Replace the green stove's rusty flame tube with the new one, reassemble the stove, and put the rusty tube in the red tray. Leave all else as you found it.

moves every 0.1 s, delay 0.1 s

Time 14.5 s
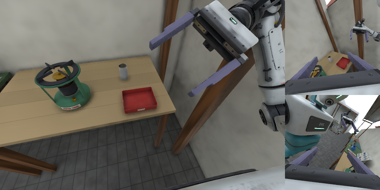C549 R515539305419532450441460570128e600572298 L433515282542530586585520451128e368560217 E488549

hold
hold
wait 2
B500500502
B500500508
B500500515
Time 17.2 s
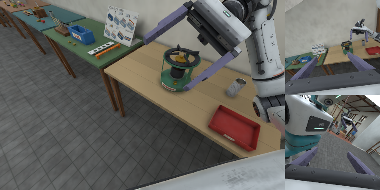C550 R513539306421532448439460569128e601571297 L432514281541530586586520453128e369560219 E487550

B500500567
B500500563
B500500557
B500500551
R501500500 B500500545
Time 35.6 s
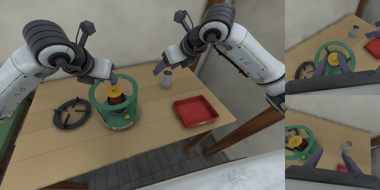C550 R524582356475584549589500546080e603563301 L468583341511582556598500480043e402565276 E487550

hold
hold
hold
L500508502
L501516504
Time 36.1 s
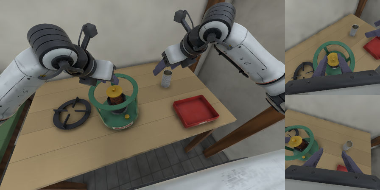C550 R524581356475583549589500546080e603562301 L469584341512582556598500480043e402565275 E487550

L501520504500501501500
L500519504
L500515504
L500513503
L500510502
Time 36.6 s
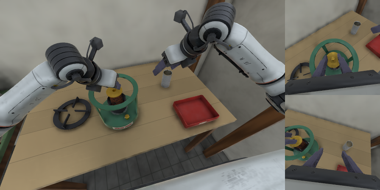C550 R524581356475584549589500546080e603562301 L469594343512583555598501479043e402569273 E487550

L500507501
hold
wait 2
L500500500500500500460
L500500500500500500460
L500500500500500500460
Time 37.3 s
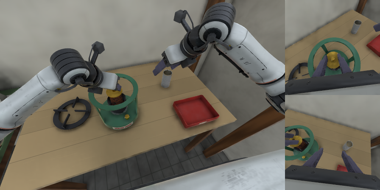C550 R524581356475584549589500546080e603562301 L469596343512582555598501479043e402571272 E487550

L500500500500500500468
hold
hold
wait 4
L500492500
L500484500
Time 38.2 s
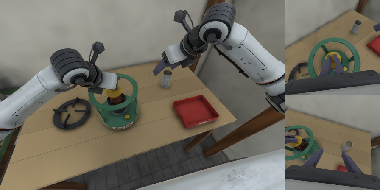C550 R524581356475584549589500546080e603562301 L469596343511583555598501479014e402571272 E487550

L496477499500499500500
R498500499 L490474498500498500500
R489501496500499500500 L477478495500496500500
R477503493500498500500 L465484493500495500500
R465504490500496500500 L456491492500494500500
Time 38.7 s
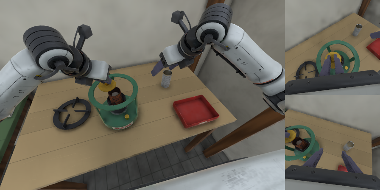C550 R521582355474583549588500547080e602563302 L462584342509582556599501483014e399565274 E487550

R457505488500495500500 L452496490500493500500
R453505487500494500500 L451499489500492500500
R452505487500493500500 L450500490500492500500
R453505486500492500500 L451500490500492500500
R453505486500492500500 L452500490500492500500
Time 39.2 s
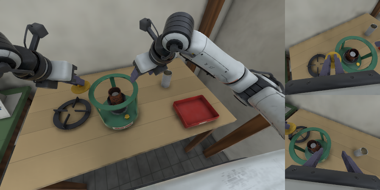C550 R497585348469584545583500556080e585565310 L436582337502582557600500497014e384564259 E487550

R453505486500493500500 L456500491500494500500
R455505487500494501500 L462499492500495501500
R462505489500495501500 L471499494500496501500
R471506491500496501500 L480500496
R482508495500497500500 L490500498
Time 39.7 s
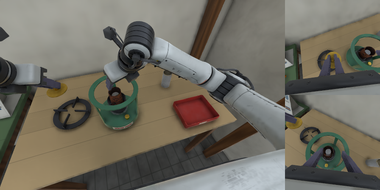C550 R474588342464584541576500565080e566566314 L415582332496582557600501506014e375561244 E487550

R491511498500498500500 L497500499
R497511499
R500509499500499501500
R500505500
hold
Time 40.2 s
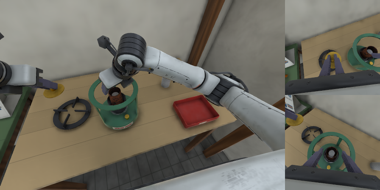C550 R470593340463584540574500568080e563568313 L414582332496582557600501506014e373560242 E487550

hold
hold
R499510501
R497520503
R496525504
R496525505501500499500
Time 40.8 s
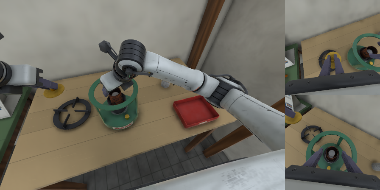C550 R469597341463584540574501568080e564570312 L414582332496582557600501506014e373560242 E487550

R496522504
R496516502
R498512501
R499509501
hold
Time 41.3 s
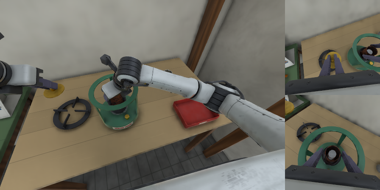C550 R467608343463584541574499568080e563574310 L414582332496582557600501506014e373560242 E487550

hold
R500500500
hold
R500500500500500500460
R500500500500500500460
R500500500500500500460
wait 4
R500500500500500500460
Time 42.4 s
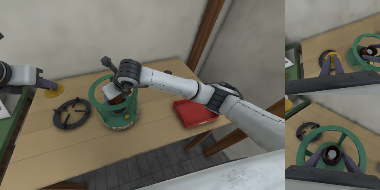C550 R467609343463584541574499568076e564575310 L414582332496582557600501506014e373560242 E487550

R500500500500500500460
R500500500500500500490
R500500500500500501490
R500500500500500501490
R500500500500500500500
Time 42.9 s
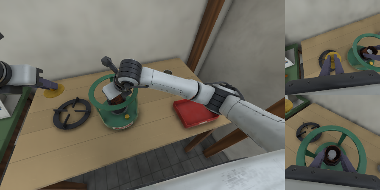C550 R467609343463583541574500568057e564575309 L414582332496582557600501506014e373560242 E487550

hold
hold
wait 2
R500489500
R500477500
R499464500
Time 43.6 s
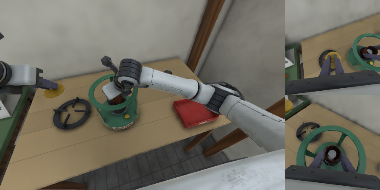C550 R467607343463583541574500568057e564574310 L414582332496582557600501506014e373560242 E487550

R500455500
R500449500
R501448500500501500500
R504450501500504500500
R508454501500506500500e495467509
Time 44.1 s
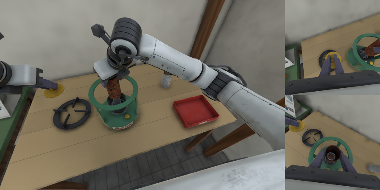C550 R467583343463583541574500567057e559562315 L414582332496582557600501506014e373560242 E487550

R515467501500506500500e508467508
R524480502500506500500e520476505
R536491503500506500500e534483502
R546497504499508500500e542486499
R551500504499509500500e547488495
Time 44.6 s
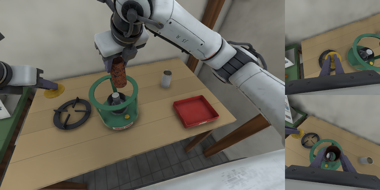C550 R478568344468583545581500558057e566548318 L414583332496582557600501506014e373560242 E487550

R553501503500510499500e546489492
R554504503500511499500e545496488
R553508503499511499500
R552513504499511500500
R551518503500512500500
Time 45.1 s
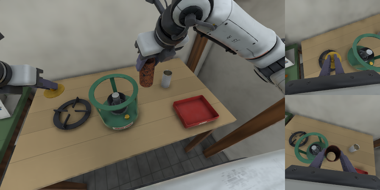C550 R507569346477583550591500542057e591545313 L414583332496582557600501506014e373560242 E487550

R549521503500512499500
R548524503500512499500
R547526503500512499500
R547527503500512500500
R547527503500511500500
